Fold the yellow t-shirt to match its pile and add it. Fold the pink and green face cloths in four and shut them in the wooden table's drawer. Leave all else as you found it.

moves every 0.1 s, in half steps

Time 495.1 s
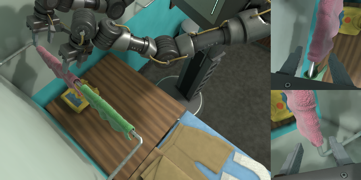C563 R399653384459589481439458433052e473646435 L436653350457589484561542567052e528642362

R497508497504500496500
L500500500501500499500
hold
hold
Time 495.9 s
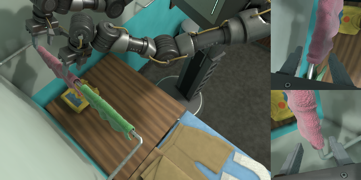C563 R398656383461590483438460432052e472644435 L436656349458590485562540568052e528641362

R495520494501500499500 L495522494
R495520494501500499500 L495520494501500499500
R495522494501500499500 L497520494
R492518494501500499500 L497520494501500499500
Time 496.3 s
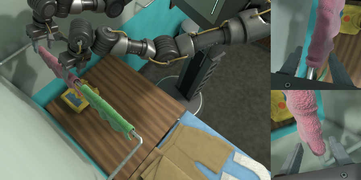C563 R397660382462591484438462432052e471643436 L435660348459590486562539568052e528642362

R493518495 L497520494
R496512496 L497512497
hold
hold
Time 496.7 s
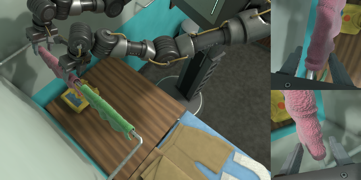C563 R396663381462591484437462432052e471643436 L434662347460590486562538568052e528642361

hold
hold
R500500500500500500497 L500500500500500500497
R500500500
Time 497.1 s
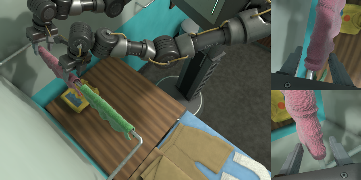C563 R396662381462591484437462432049e471643436 L434662347460590486562538568049e528642361

hold
R501498501500500500497 L501498501500500500497
hold
R500500500500500500497 L500500500500500500497
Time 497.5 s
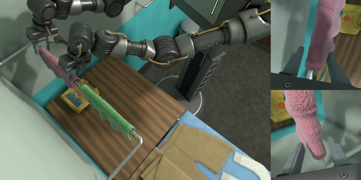C563 R396662381462591484437462432043e471643436 L434662347460590486562538568043e528642361

R500500500
R500500500500500500497 L501500499500500500497
hold
R501500499500500500497 L500500500500500500497
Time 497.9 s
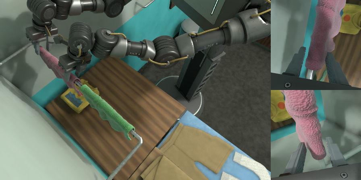C563 R396663381462591484437462432037e471643436 L434662347460590486562538568037e528642361

hold
R500498500500500500497 L501498501500500500497
hold
R501498501500500500497 L500500500500500500497
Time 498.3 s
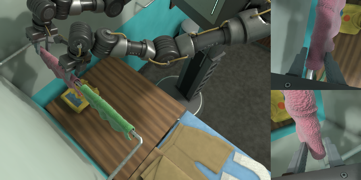C563 R396662381462591484437462432031e471642436 L434662347460590486562538568031e528642361

hold
R501500499500500500497 L500500500500500500497
hold
R500500500500500500497 L501500499500500500497
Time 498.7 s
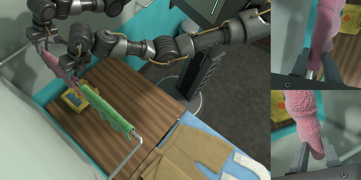C563 R396662381462591484437462432025e471643436 L434662347460590486562538568026e528642361

hold
R500500500500500500497 L501500501500500500497
hold
R501500501500500500497 L501500501500500500497
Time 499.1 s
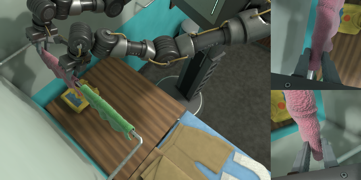C563 R396662381462591484437462432021e471642436 L434662347460590486562538568021e528642361

hold
R501500501500500500497 L501500501501502499497
hold
R501500501500500500497 L501500501500500500497
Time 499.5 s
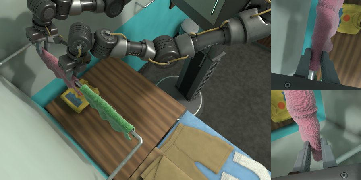C563 R396662381462591484437462432020e471643436 L434662347460591487563538568020e528642361

hold
hold
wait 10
R501498501501500499496 L503498503500500500496
R503496500
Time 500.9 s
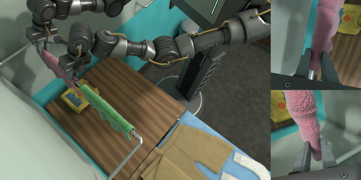C563 R396662381463592485437463432020e471642436 L434662347459590486562538568020e528642361

R503496500500500500505 L503496503
R504494502 L504494502501500499505
L505494503
R504494502 L505492503
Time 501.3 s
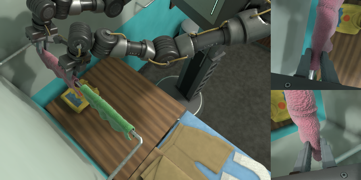C563 R396662381463591484437463432018e471642435 L434662347460591487562538568019e528642361

R504496502500500500505
R504496502 L503496503
R501498501500500500505 L503498503500500500505
R500502500500500500505 L501500501500500500505
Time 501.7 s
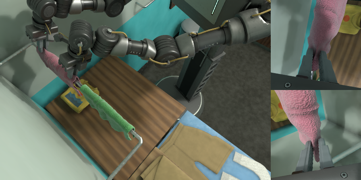C563 R397660382462591484437462432011e471642435 L435660348459590486562538568013e528642361

R500502500501500499505 L500502500501500499505
R500502500501500499505 L501502499501500499505
R500502500 L501502499500500500505
R500500500500500500505 L500500497500500500505
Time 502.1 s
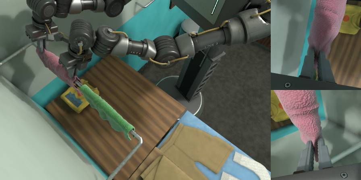C563 R397660382462591484437462432009e471642435 L435660348459590487562538568008e528642361

L499500499500500500505
R500500500 L500500500
R501500501 L500500500500500500505
R501498501 L501498499
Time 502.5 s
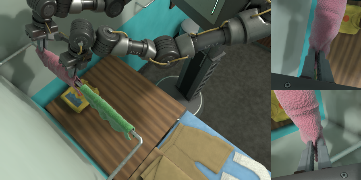C563 R397659382462591484437462432008e471642435 L435659348459590487562538568007e528642361

R503496500500500500505 L503496500
R503494500 L503492500
R503492500500500500505 L504490502
R503490500 L504488502
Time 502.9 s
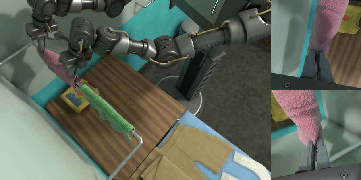C563 R398658382462591484437462432006e471642435 L436658348459590487562538568006e528642361

R504488502 L506490500501500499505
R505488503 L506490500
L504492502
hold
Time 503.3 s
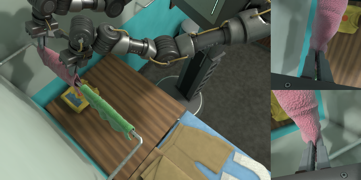C563 R399656382462591484437462432006e472642435 L437656348460591487562538569006e528642361

hold
hold
hold
hold
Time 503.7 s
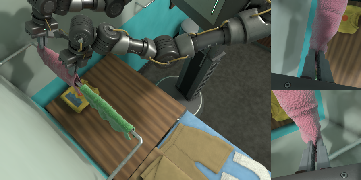C563 R399656382462591484437462432006e472642435 L437656348460591487562537569006e528642361

hold
hold
hold
hold
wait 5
